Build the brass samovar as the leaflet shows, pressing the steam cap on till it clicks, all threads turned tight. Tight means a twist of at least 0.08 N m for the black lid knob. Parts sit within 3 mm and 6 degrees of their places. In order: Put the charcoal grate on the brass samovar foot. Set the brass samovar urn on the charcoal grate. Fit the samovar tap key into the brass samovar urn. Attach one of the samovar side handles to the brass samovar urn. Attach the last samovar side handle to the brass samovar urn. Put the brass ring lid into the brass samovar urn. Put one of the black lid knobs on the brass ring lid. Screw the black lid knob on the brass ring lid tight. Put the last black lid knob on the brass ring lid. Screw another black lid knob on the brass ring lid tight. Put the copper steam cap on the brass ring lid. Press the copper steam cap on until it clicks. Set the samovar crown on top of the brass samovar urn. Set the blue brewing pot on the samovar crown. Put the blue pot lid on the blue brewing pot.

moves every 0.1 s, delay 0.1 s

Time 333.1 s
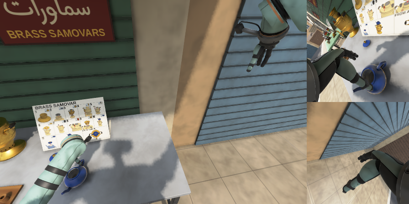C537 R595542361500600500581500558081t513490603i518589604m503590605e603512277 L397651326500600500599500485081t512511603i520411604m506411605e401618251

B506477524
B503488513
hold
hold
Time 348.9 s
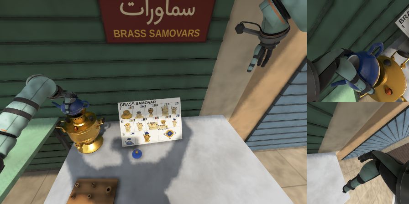C537 R596542361500600500581499558081t513490603i518589604m503590605e607512279 L393602377500600500512500401081t514517600i518406601m504407604e393576282

L500507500499500499500
L500508499
L500509499
L500508498
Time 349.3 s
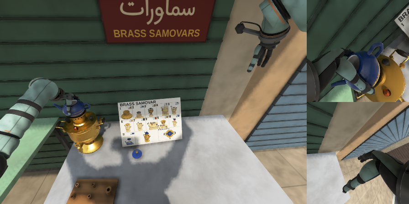C537 R596542361500600500581499558081t513490603i518589604m503590605e607512279 L393606377501600499512499401081t514517600i518406601m504407604e394577282

L501504498
hold
hold
hold
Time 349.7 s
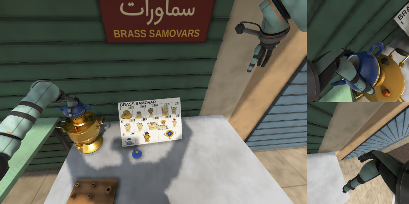C537 R596542361500600500581499558081t513490603i518589604m503590605e606512279 L393608377501600499512499401081t514517600i518406601m504407604e394578283

L500499499500500500500
hold
hold
L500500498t500492503i499507502m500506501
L500500497t501500500i500500501m500500501
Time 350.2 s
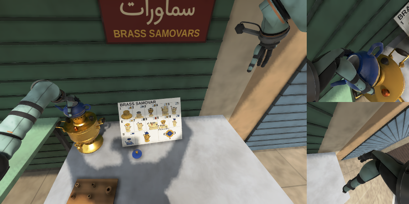C537 R596542361500600500581499558081t513490603i518589604m503590605e606512279 L393608377501600498512498401081t514517600i518406601m504407604e395578283

Lt500501499i500499499m500499499
Lt499501499i500499499m500499499
L500500497t499502498i500499498m500499498
L500499497t500503498i500498498m500498498
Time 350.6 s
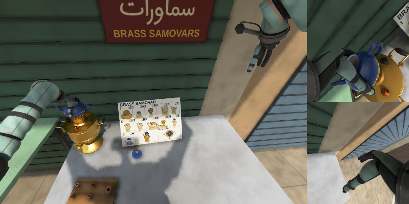C537 R596542361500600500581500558081t513490603i518589604m503590605e606512279 L393608377501600498512498401081t514519599i518404599m504405603e394578282

Lt501508494i500490493m500489492
Lt498512488i499486490m500483487
Lt498509488i500490493m500487490
Lt498504493m500494495
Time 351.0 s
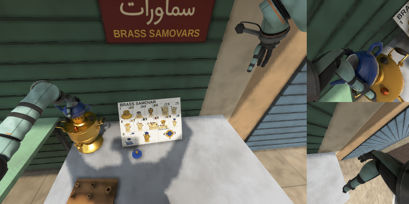C537 R596542361500600500581499558081t513490603i518589604m503590605e606512279 L394609377501600499512498401081t514528592i518394593m504395595e394579282

Lt502501499
Lm500500501
L500496499t503502499
L500487499t502501500
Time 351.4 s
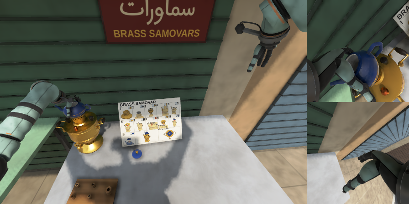C537 R596542361500600500581499558081t513490603i518589604m503590605e606512279 L393609377501600499512499401081t513531588i518390590m503389590e394579282

L500477498t499500501
L500470498
L503468499
L516475500
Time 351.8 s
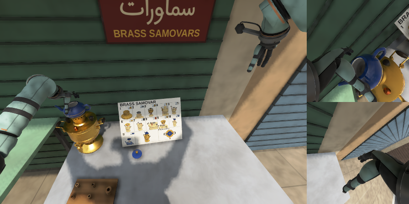C537 R596542361500600500581499558081t513490603i518589604m503590605e607512279 L394600377501600499512499401081t513532589i518390590m503389591e394575283

L530484502500501500500
L540500503500502500500
L545514503500503500500
L546522503500503500500
